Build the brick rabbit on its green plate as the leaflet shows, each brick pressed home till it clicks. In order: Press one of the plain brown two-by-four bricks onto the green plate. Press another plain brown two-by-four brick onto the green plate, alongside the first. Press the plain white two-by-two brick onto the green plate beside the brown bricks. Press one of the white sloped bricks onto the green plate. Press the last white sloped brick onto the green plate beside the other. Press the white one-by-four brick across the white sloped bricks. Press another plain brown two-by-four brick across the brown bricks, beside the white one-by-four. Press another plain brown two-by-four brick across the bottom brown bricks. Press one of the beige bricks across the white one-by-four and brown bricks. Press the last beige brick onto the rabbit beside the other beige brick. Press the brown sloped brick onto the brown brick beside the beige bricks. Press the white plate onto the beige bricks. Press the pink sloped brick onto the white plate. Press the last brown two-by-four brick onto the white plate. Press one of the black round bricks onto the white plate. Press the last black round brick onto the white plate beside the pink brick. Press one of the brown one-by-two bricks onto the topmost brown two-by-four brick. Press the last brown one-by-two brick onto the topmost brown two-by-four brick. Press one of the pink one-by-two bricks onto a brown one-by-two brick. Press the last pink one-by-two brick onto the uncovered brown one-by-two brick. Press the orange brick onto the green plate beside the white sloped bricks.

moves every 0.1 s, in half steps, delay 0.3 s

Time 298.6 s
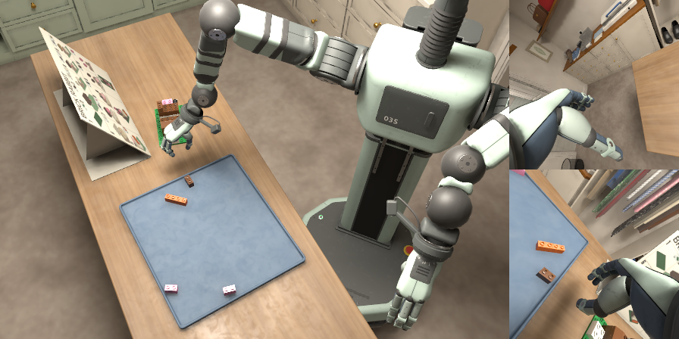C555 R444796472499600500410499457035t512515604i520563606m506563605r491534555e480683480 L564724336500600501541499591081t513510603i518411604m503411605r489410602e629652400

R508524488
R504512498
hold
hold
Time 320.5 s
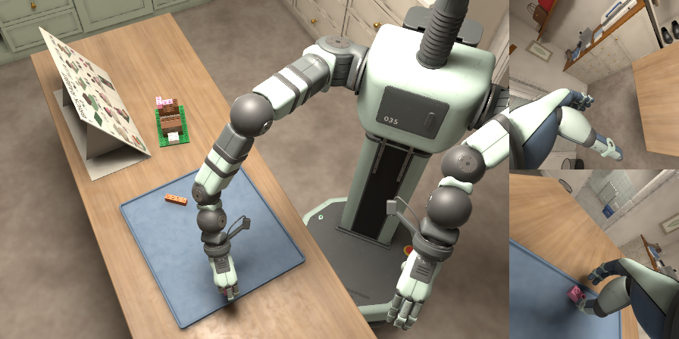C555 R483806375501600500527500404036t513515604i520563606m506564605r492534555e497702428 L564724336500600501541499591081t513510603i518411604m503411605r489410602e629652401

hold
R500504504t500502500i500497500m500498500
R500514504500500502500t500505500i500494500m500495500
R500524504
R498528504t500505500i500494500m500495500
R498524504500498500500t500504500i500494500m500495500
R502516502t500504500i500494500m500495500
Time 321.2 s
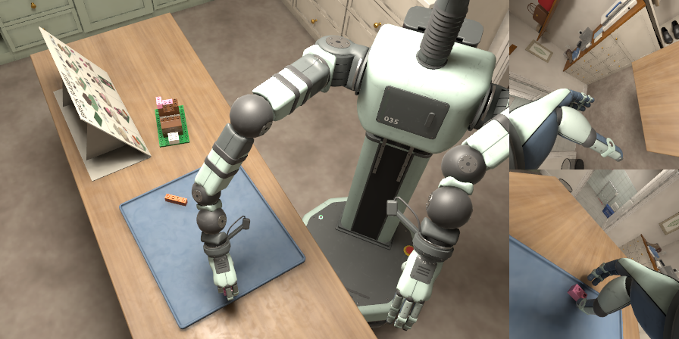C555 R483807375500600500526500404032t513516604i520561606m506562605r492534555e497703428 L564724336500600501541499591081t513510603i518411604m503411605r489410602e629652401

R504506502t500504500i500494500m500495500
Rt500504500i500494500m500495500
R502498502t500504500i500494500m500495500
Rt500501500i500499499m500495500
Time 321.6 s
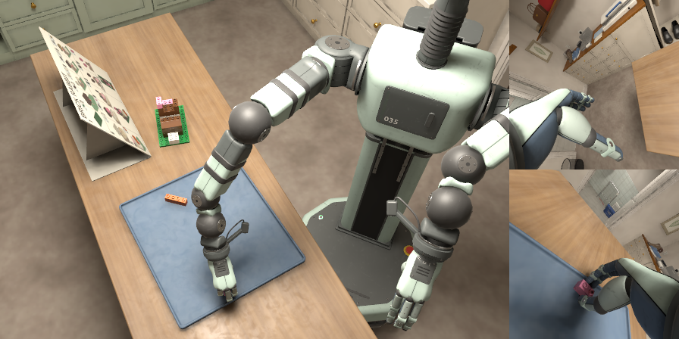C555 R483812375500600500527500404020t513522605i520554606m506556605r492534555e496708428 L564724336500600501541499591081t513510603i518411604m503411605r489410602e629652401

Rt500499500m500494500
Rt500506498i499495498m500498498
Rt501515496i499491498m499495497r500500498
Rt502522493i498488497m499493496
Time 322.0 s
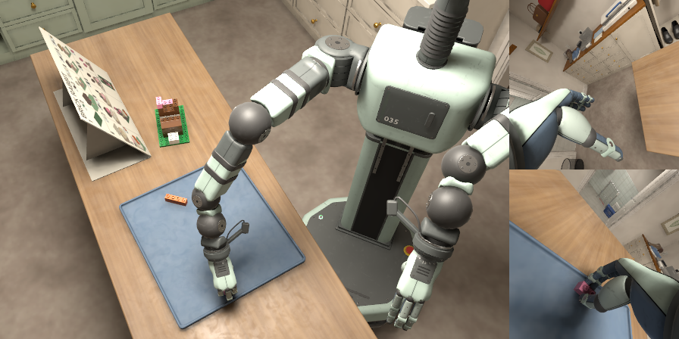C555 R483813375500600500527500404014t513524605i520549606m506551606r492534555e496708428 L564724336500600501541499591081t513510603i518411604m503411605r489410602e629652401

Rt502521493i498489496m499492496r500500497
R502500502i497488496m499491496
Ri497488495r500500498
Rr500500498
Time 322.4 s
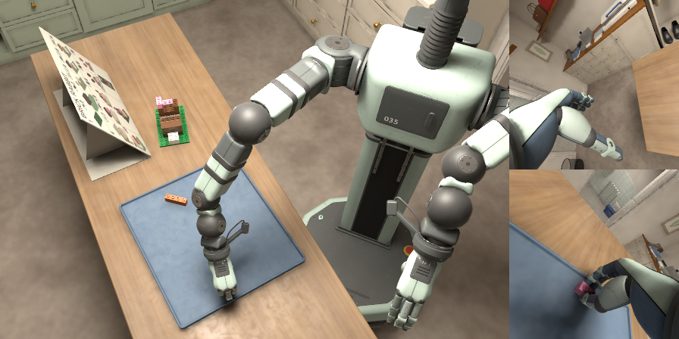C555 R483813375500600500527500404011t513525604i521548606m505550605r492534554e496708428 L564724336500600501541499591081t513510603i518411604m503411605r489410602e629652401

Ri498487495r500500498
hold
R502490502r500500498
R502476504500502500500
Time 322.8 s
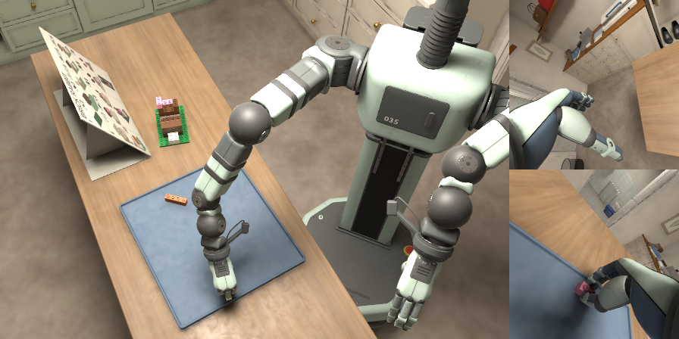C555 R483813375500600500527500404010t512526604i520548606m504550605r492534551e496708428 L564724336500600501541499591081t513510603i518411604m503411605r489410602e629652401

R496462518500508500500
R489454548500516500500t503520493i496488495r500501498
R479452580500526500500
R471458606500534500500
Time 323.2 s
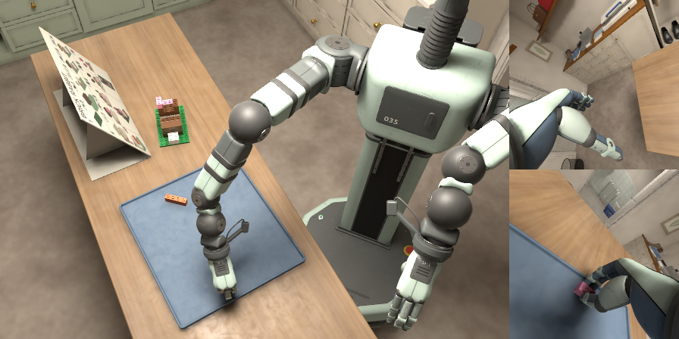C555 R483811376500600500527500404010t512526604i521547606m504550605r492534549e496706428 L564724336500600501541499591081t513510603i518411604m503411605r489410602e629652401

R465464618500538500500
R465470622500540500500r500501499
R465472622500540500500
R465474622502540500500
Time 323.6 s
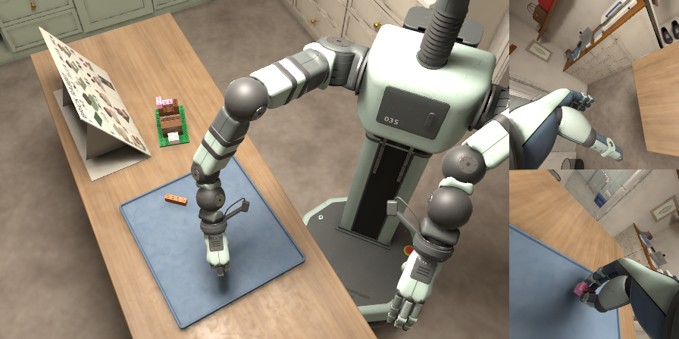C555 R478802390500600500510500400010t512526604i520548606m504549605r492535547e494693434 L564724336500600501541499591081t513510603i518411604m503411605r489410602e629652401

R465474622502540500500
R465476622500540500500
R465476622500540500500
R465476622500540500500
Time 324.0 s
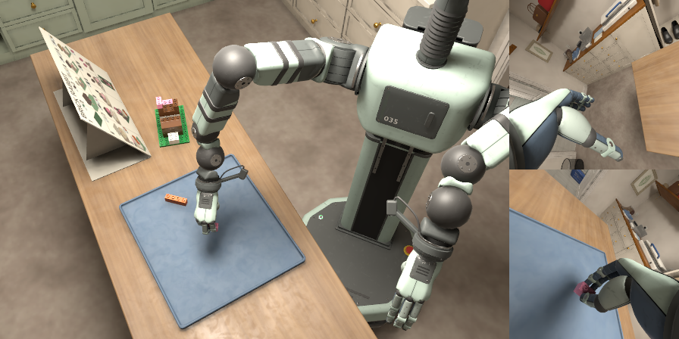C555 R469796416500600500481500402010t512526604i520548606m504549605r492536547e488684448 L564724336500600501541499591081t513510603i518411604m503411605r489410602e629652401

R465476622502540500500
R465476622502540500500
R463474622500540500500
R463476622500540502500
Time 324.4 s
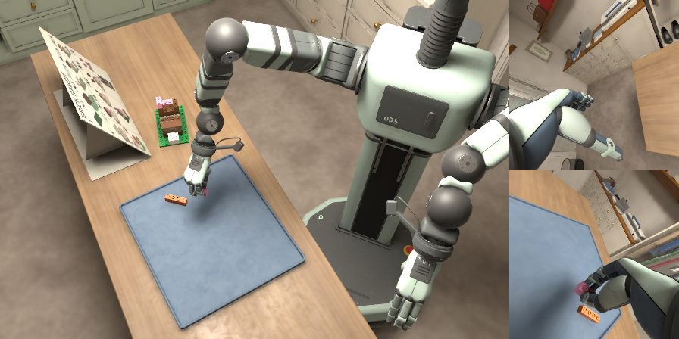C555 R461791441500600500453500412010t512526604i520548606m504549605r492536546e484680462 L564724337500600501541499591081t513510603i518411604m503411605r489410602e629652401

R463476622500542502500t504520493i497486494r500501500
R465476622502542500500
R463476622502540500500
R463478622500540500500
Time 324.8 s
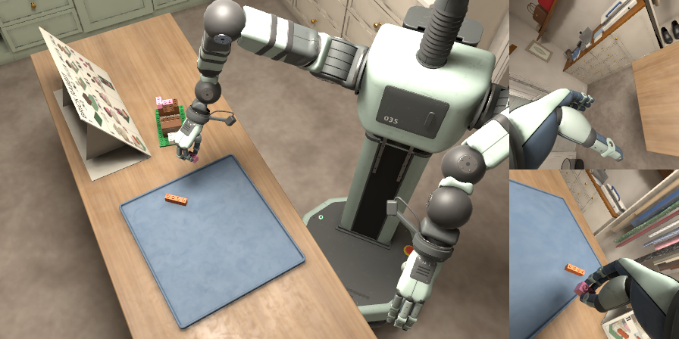C555 R452786467500600500430500429010t512526604i520548606m504549605r492536546e483677474 L564724336500600501541499591081t513510603i518411604m503411605r489410602e629652400

R465480620500540500500
R467484616500538500500
R469490604502532502500
R475498586502524502500t503520493m501493497
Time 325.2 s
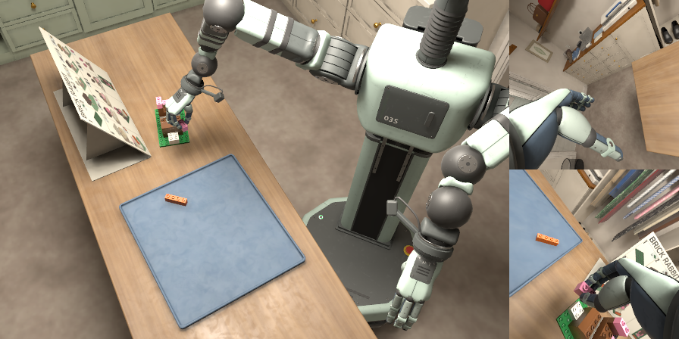C555 R444782492500600500412500453010t512525604i519548606m504549605r492537546e482678482 L564724336500600501541499591081t513510603i518411604m503411605r489410602e629652400

R485506560500516502500
R494516534500510500500
R498516514
R500508504
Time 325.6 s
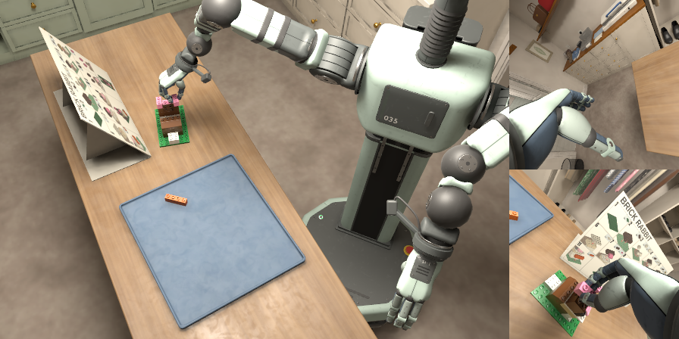C555 R436780514500600500403500475010t512525604i519548606m505549605r492537546e480682490 L564724337500600501541499591081t513510603i518411604m503411605r489410602e629652400

hold
R504498500
hold
hold
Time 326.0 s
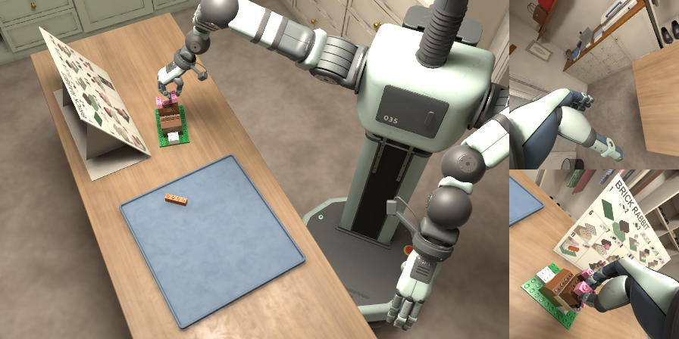C555 R435783519500600500402500479010t512525604i519548606m506549605r492537546e479685493 L564724336500600501541499591081t513510603i518411604m503411605r489410602e629652400

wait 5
R502502502496504498500
R502508504494508494500
R502510504492510494500
R502510502494508494500
